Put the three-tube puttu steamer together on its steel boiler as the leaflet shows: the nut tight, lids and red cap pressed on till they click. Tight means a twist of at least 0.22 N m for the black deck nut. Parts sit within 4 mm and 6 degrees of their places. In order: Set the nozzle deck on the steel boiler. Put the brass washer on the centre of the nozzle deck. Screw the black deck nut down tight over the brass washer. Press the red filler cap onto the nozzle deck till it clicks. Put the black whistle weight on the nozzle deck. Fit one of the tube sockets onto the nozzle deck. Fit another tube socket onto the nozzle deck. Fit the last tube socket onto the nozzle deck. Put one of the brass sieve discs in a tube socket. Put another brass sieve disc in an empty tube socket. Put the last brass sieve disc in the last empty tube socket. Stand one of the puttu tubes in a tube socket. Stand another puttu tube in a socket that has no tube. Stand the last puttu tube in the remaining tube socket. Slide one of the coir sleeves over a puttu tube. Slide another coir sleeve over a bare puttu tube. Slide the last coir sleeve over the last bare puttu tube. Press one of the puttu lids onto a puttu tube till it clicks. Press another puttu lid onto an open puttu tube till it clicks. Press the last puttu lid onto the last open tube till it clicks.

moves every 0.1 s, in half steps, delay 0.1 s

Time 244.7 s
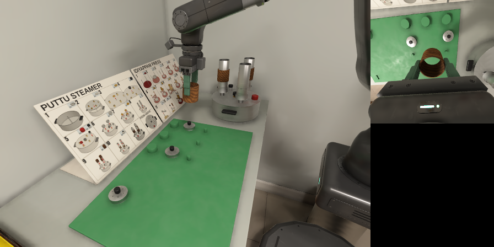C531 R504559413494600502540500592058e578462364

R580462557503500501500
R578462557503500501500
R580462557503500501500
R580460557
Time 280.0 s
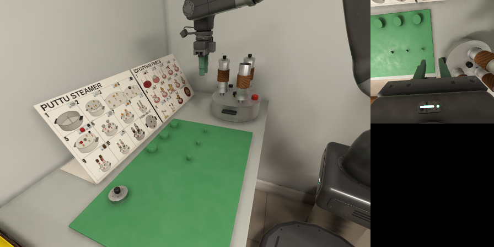C531 R517553443501600500539500592032e577467378

R446534418
R444534419
R444534419
R446534418
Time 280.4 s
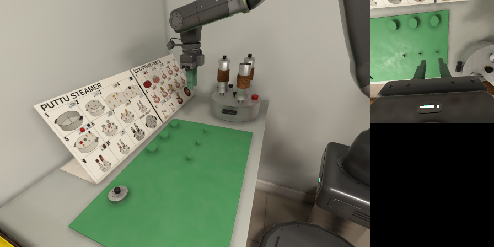C531 R504561425501600500539500592032e571468371

R446534418
R444534419
R444534419
R446534418
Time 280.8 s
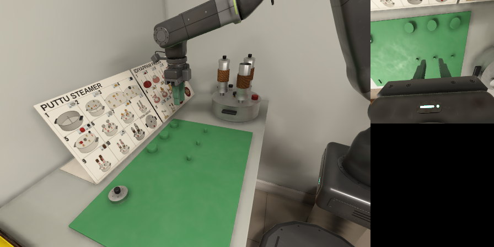C531 R490570405501600500539500592032e563471364

R446534418
R445534421
R445534421
R447534420
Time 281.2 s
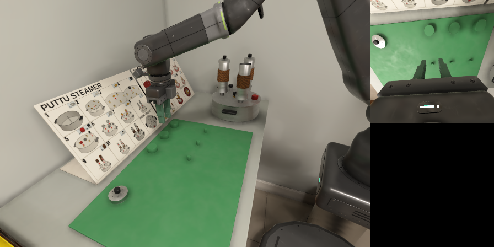C531 R477578387501600500539499592032e554478356

R446534418
R444534419
R447534420
R447534420
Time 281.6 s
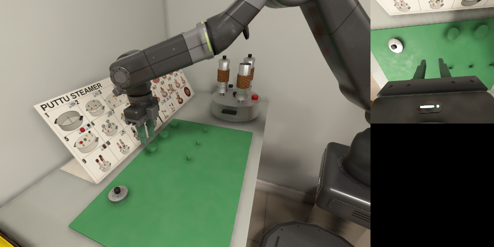C531 R465586369501600500539499592032e545486347

R447534420
R448534422
R453530428
R459526439
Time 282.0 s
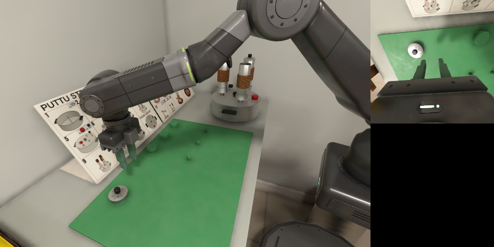C531 R452594351501600500539499592032e537498338

R472522457
R484518476
R494510491
R501502497
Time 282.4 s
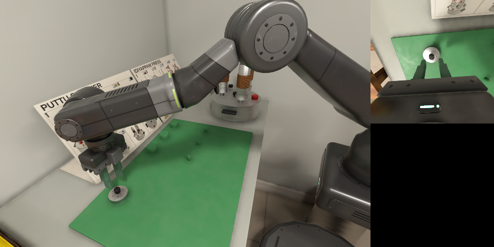C531 R446599341501600500539500592032e532508333

hold
hold
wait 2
R503498503
R504496505
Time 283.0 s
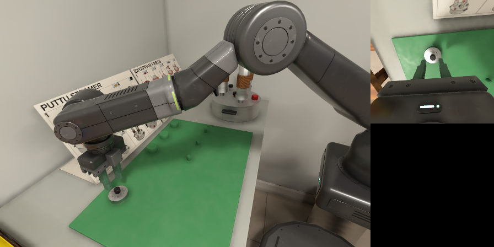C531 R445600340500600500539500592032e532508333

hold
hold
hold
R502512499
R502528499
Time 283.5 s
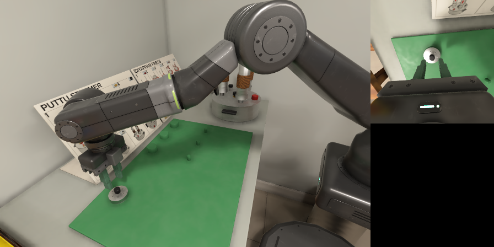C531 R445600341500600500539500592032e532508333

R502536499
R503536501
R503530501
R503520501
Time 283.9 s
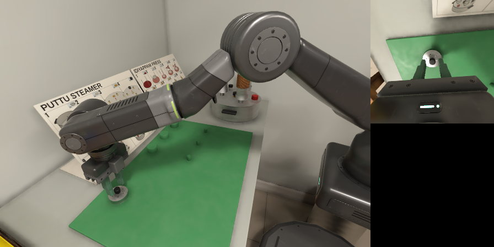C531 R445607341500600500539500592032e530512333

hold
R504500500
R503498501500500500468
R502498499
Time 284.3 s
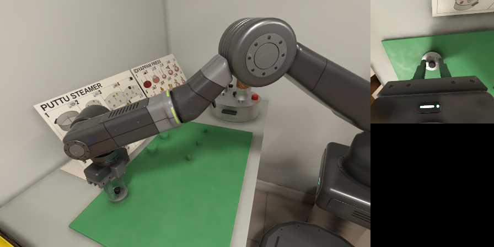C531 R445610341500600500539500592032e529513333

hold
hold
R503498501
hold
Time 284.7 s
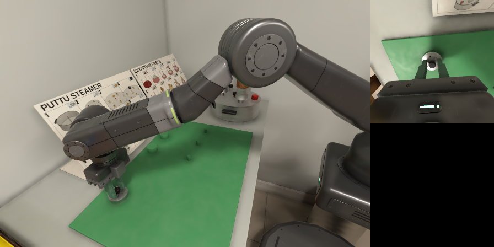C531 R445610340500600500539500592017e529513333

hold
hold
R504476500
R509454505
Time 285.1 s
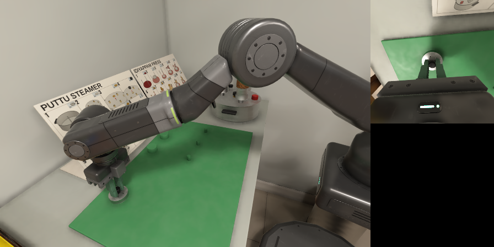C531 R445610341501600500539500592016e529513333

R520442518501500502500
R535442534
R552446550501500502500
R567456562501500502500
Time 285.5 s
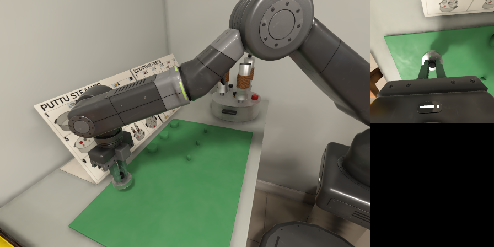C531 R450598346499600500539500592016e534503335

R572458568501500502500
R572458568501500502500
R572460568
R571460567503500501500
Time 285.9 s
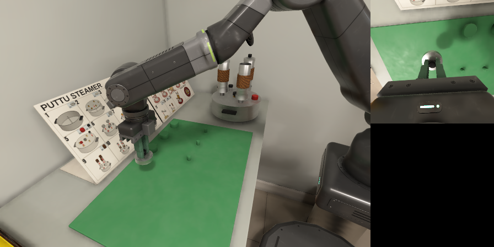C531 R466589361497600501539501592016e545486342

R571458567
R574458568501500502500
R572460568
R572460568503500501500
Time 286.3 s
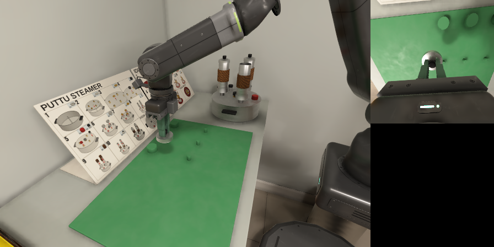C531 R482581376496600501539501592016e557474350

R572460568503500501500
R572458568
R572458568501500502500
R571460567
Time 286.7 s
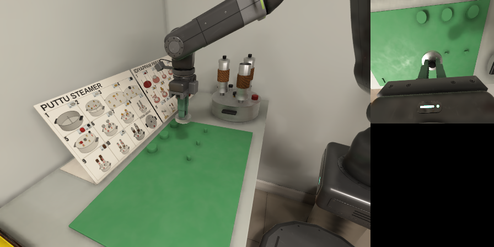C531 R495573389495600502539500592016e570465356

R571460567501502502500
R569460567503502501500
R572460568503500501500
R571460567
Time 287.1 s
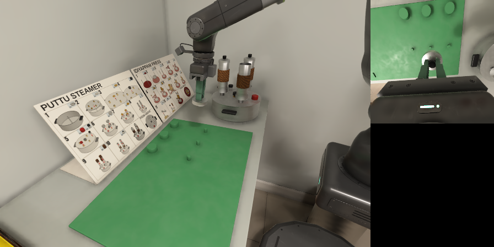C531 R512563406493600503540500592016e582459360

R571460567501500502500
R569460567
R571460567503500501500
R571460567503500501500
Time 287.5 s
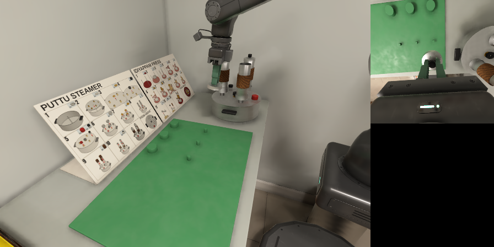C531 R528555421491600503539500592016e593455363

R571460567
R571460567501500502500
R571460567
R571460567503500501500
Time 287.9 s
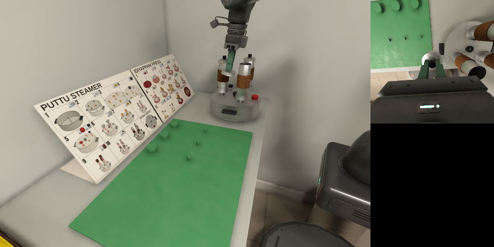C531 R544546437489599504539501592016e601453366

R571460567503500501500
R569460565
R561466558501500502500
R553472548
